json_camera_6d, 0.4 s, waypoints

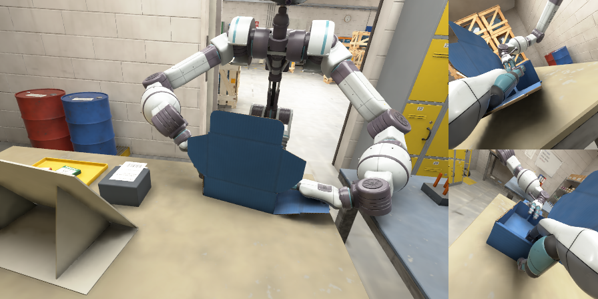R -49 107 840, 8 92 39, 94 6 -32, 21, tips 22 45 150, 30 86 155, 6 87 154. L 223 195 807, -51 65 57, 80 60 3, 34, tips 72 -128 92, 37 -176 120, 6 -190 126. Base. Camera 498, 6 -90 -44
{"right": {"position": [-0.049, 0.107, 0.840], "rotation": [0.319, -0.396, 0.861, 0.945, 0.059, -0.323], "gripper": 0.021, "thumb": [0.022, 0.045, 0.150], "index": [0.030, 0.086, 0.155], "middle": [0.006, 0.087, 0.154]}, "left": {"position": [0.223, 0.195, 0.807], "rotation": [0.327, -0.466, 0.822, 0.796, 0.605, 0.026], "gripper": 0.034, "thumb": [0.072, -0.128, 0.092], "index": [0.037, -0.176, 0.120], "middle": [0.006, -0.190, 0.126]}, "base": [0.000, 0.000, 0.000]}

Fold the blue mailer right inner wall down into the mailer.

{"right": {"position": [-0.053, 0.110, 0.841], "rotation": [0.319, -0.395, 0.862, 0.924, -0.075, -0.376], "gripper": 0.004, "thumb": [0.023, 0.057, 0.146], "index": [0.030, 0.069, 0.151], "middle": [0.006, 0.078, 0.152]}, "left": {"position": [0.224, 0.207, 0.814], "rotation": [0.324, -0.485, 0.812, 0.820, 0.572, 0.015], "gripper": 0.020, "thumb": [0.074, -0.128, 0.092], "index": [0.040, -0.174, 0.123], "middle": [0.002, -0.183, 0.133]}, "base": [0.000, 0.000, 0.000]}
